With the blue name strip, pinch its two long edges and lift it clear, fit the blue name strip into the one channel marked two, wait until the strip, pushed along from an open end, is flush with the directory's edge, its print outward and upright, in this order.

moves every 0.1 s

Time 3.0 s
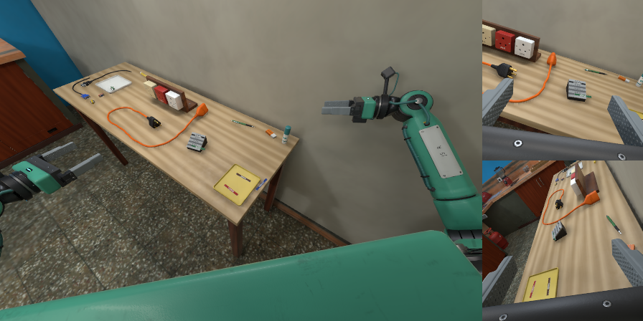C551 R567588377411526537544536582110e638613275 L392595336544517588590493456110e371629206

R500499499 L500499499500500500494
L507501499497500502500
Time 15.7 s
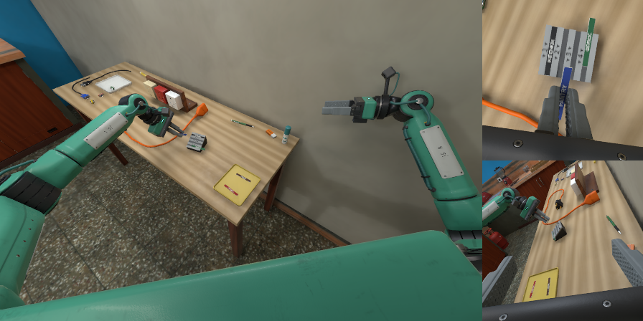C551 R568588376411526537544536582110e638613274 L436638398549584523467542416008e377592297

hold
L497504503501498504500
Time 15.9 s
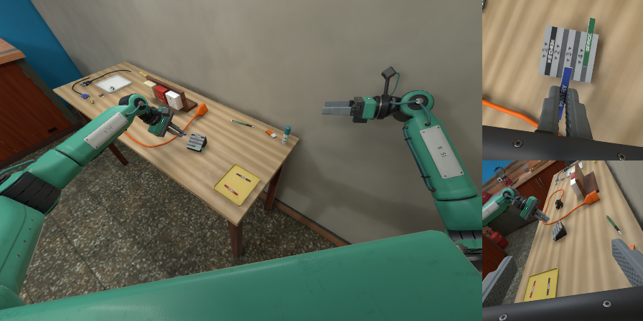C551 R568588376411526537544536582110e638613274 L436637398549584523467542416008e377592297

L495509508503496508500
L493513511504494512500
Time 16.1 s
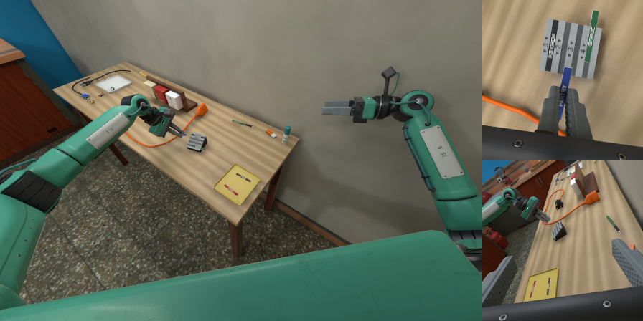C551 R568588376411526537544536582110e638613274 L435639400544586526467542415008e378592298

L492515512505493515500
L493513511506492516500
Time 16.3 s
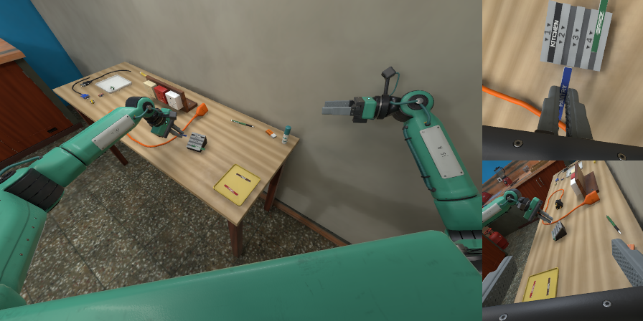C551 R568588376411526537544536582110e638613274 L433643402533589531467542415008e379591299

L495509508507492515500
L497505505506494512500
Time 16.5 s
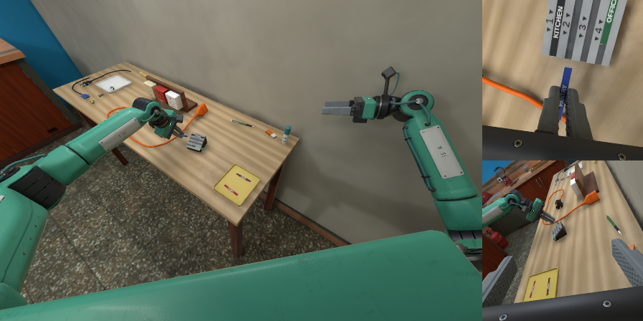C551 R568588376411526537544536582110e638613274 L432645405522590537468542415008e380590300

L499504502504496508500
L500501501502498504500
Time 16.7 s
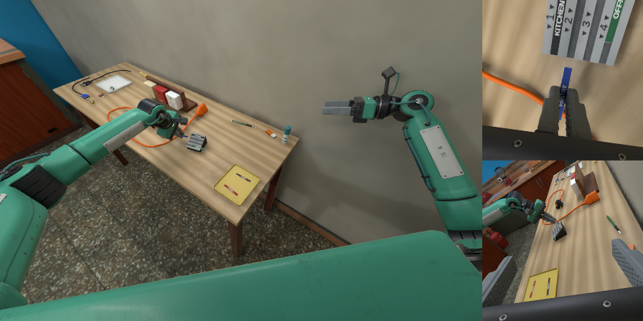C551 R568588376411526537544536582110e638613274 L432646405515590540467543416008e380590300

L502500499
hold
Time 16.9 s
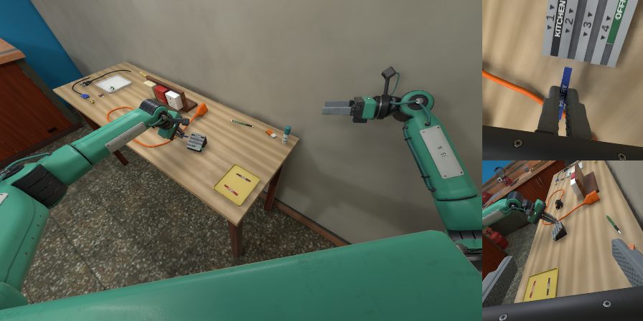C551 R568588376411526537544536582110e638613274 L432646406513590541467543416008e380590301

hold
hold
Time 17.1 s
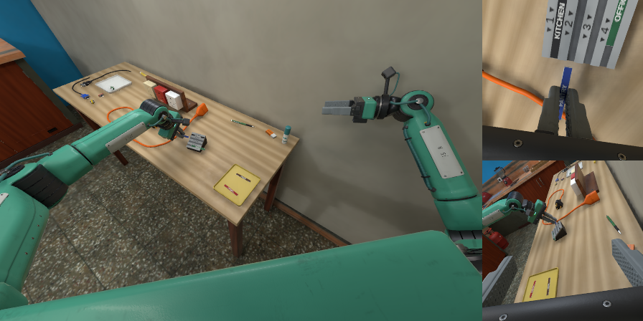C551 R568588376411526537544536582110e638613274 L432646405513590541467543416008e381590301

L502499497500499500500
L503499496
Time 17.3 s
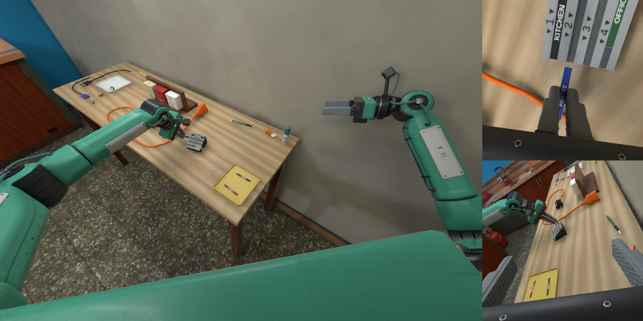C551 R568588376411526537544536582110e638613274 L433646405513590541468543415008e381590301

L503500497
hold
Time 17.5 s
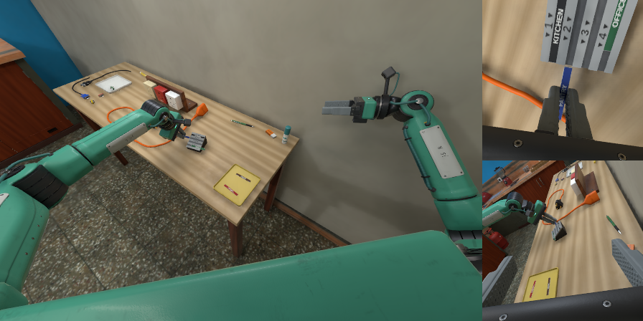C551 R568588376411526537544536582110e638613274 L433646405513590541468543415008e381590301

L500499499
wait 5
L499499499
hold
hold
L500499498
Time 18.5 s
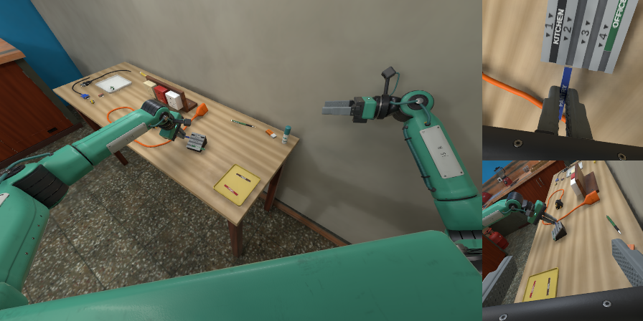C551 R568588376411526537544536582110e638613274 L433646405513590541468543415008e381590301

L501499498
L502499498
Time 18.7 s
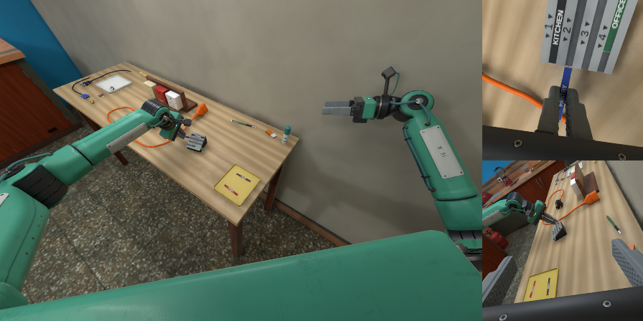C551 R568588376411526537544536582110e638613274 L434646405513590541468543415008e381590301

L502499498
L501499498
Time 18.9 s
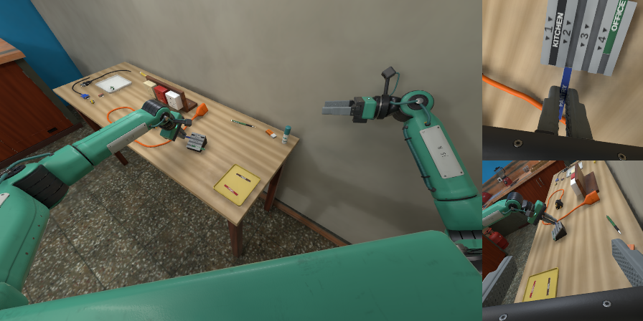C551 R568588376411526537544536582110e638613274 L434646404513590541468543415008e381590301

hold
hold
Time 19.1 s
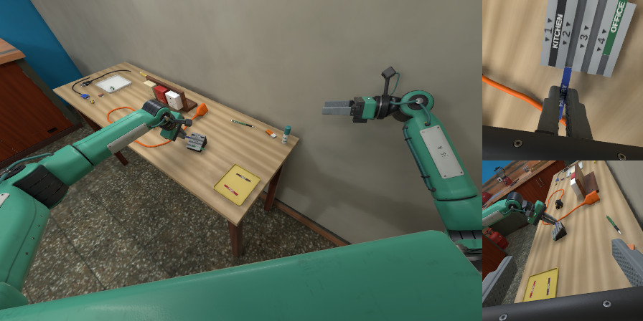C551 R568588376411526537544536582110e638613274 L434646404513590541468543415008e381590301

L503499498
L507499496
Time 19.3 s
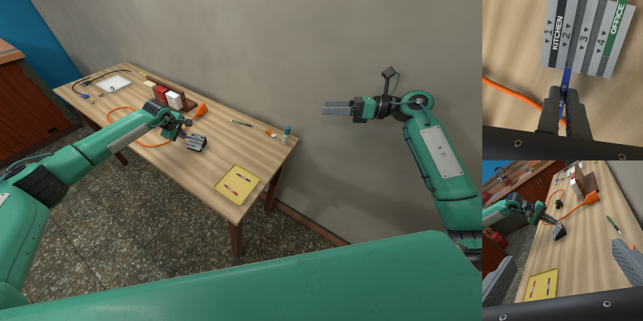C551 R568588376411526537544536582110e638613274 L435646404513590541468543415008e381590301

L509499495
L508499496
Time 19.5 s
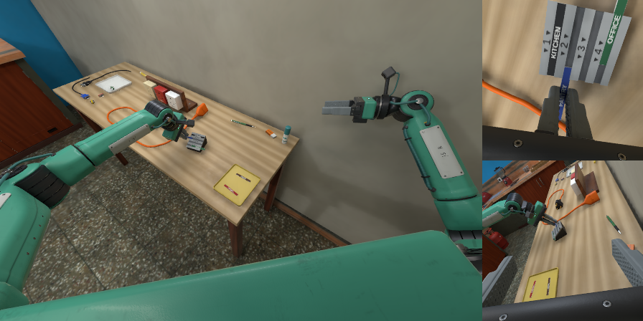C551 R568588376411526537544536582110e638613274 L437646403513590541468543415008e381590301

L506500497
L505500497500500500506
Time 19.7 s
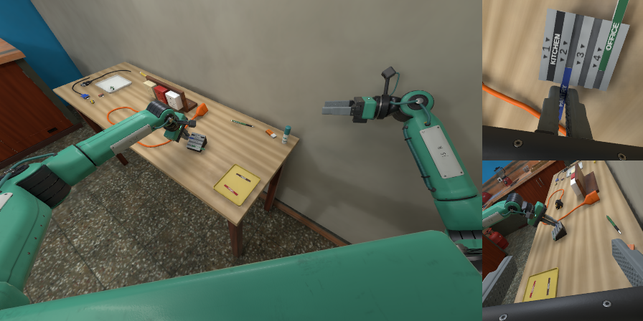C551 R568588376411526537544536582110e638613274 L439646403513590541468543415009e382591301

hold
hold
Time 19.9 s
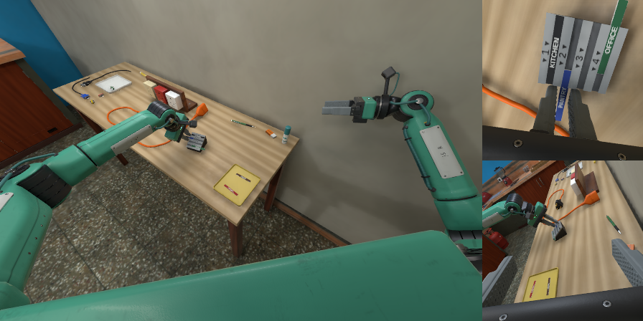C551 R567588376411526537544536582110e638613274 L439646403513590541468543415014e382591301

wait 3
L494496499
L489493500
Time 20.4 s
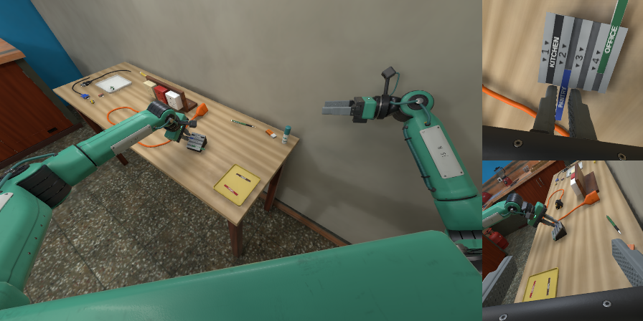C551 R567588376411526537544536582110e638613274 L438646403513590541468542415014e381590301

L482492503
L478495505500500500486
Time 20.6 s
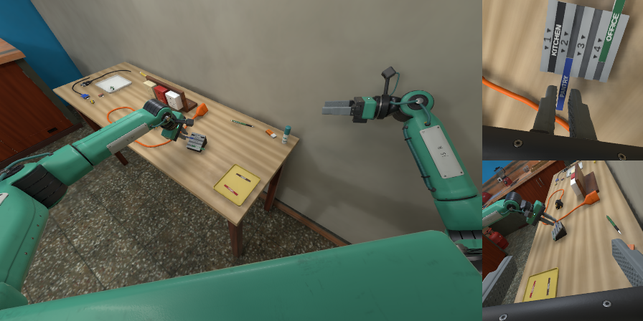C551 R567588376411526537544536582110e638613274 L435645403513591541468542415014e380589301

L476499507
L478502508
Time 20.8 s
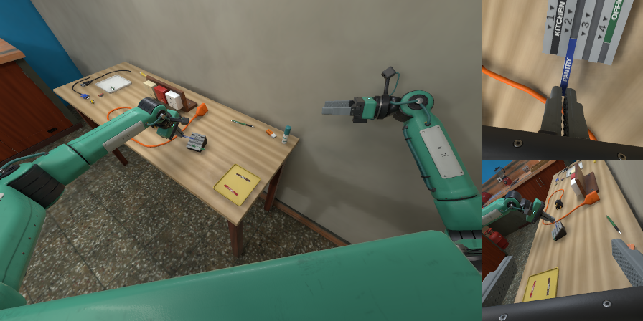C551 R568588376411526537544536582110e638613274 L430645405513591540468542415000e379589300

L486505507
L495506504
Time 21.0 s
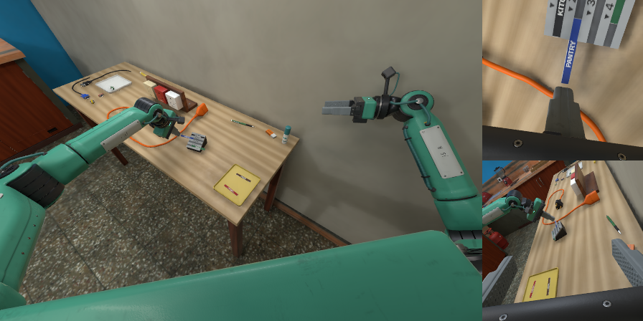C551 R568588376411526537544536582110e638613274 L427646407513591540468542415000e379589300

L502505501
L507501498
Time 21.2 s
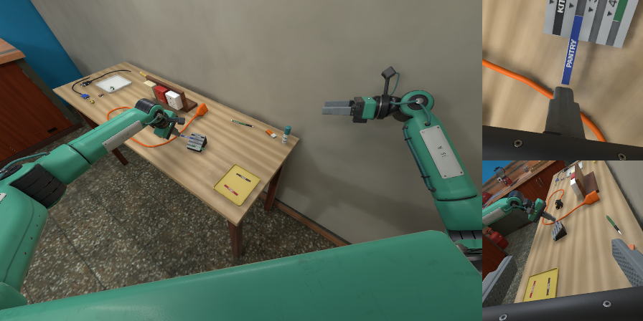C551 R568588376411526537544536582110e638613274 L427647407513591540468542415000e380590301

L511500495
L515499493
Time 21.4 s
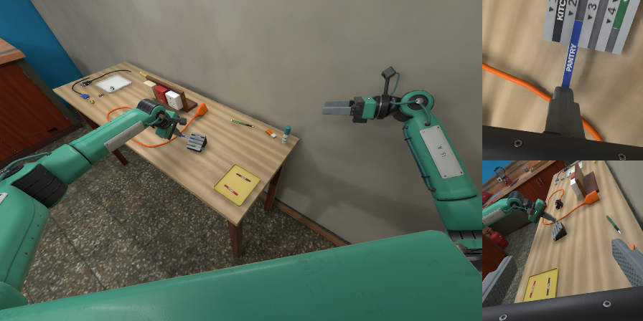C551 R568588376411526537544536582110e638613274 L429647407513591541468542415000e380590301

L517499492
L517499493
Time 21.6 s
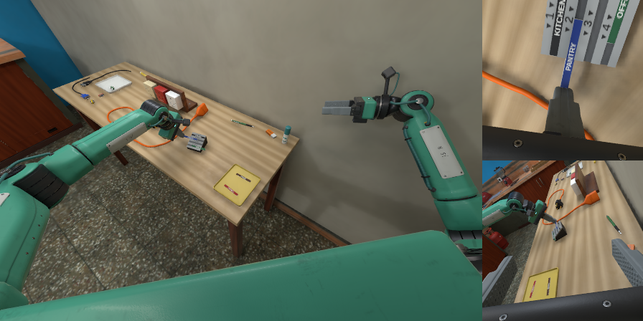C551 R568588376411526537544536582110e638613274 L433647405513591541468542415000e381590301

L514500494
L510500494
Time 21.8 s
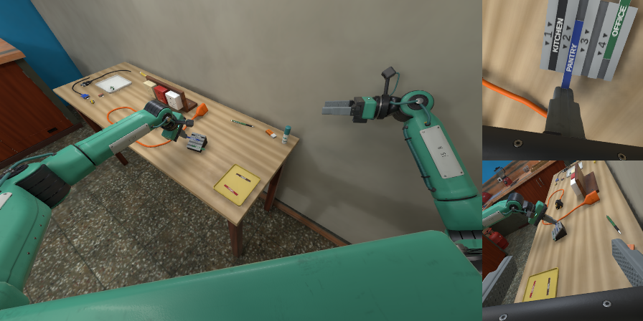C551 R568588376411526537544536582110e638613274 L436647404513590541468542415000e382590301

L507499495
L505499496
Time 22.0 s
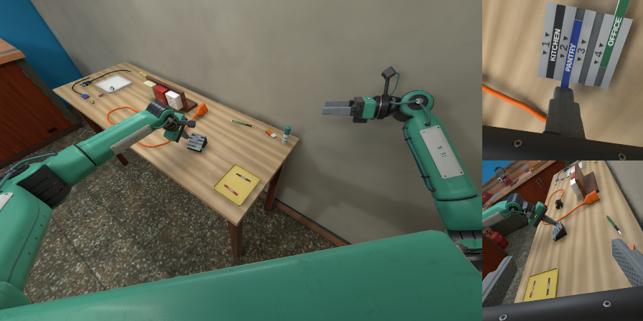C551 R568588376411526537544536582110e638613274 L438647403513590541468542415000e382591301

L504499498
L502499498
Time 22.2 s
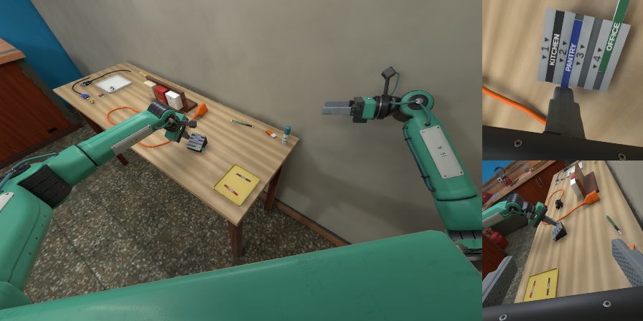C551 R568588376411526537544536582110e638613274 L439647403513591541468542415000e382591302

L501499498
hold
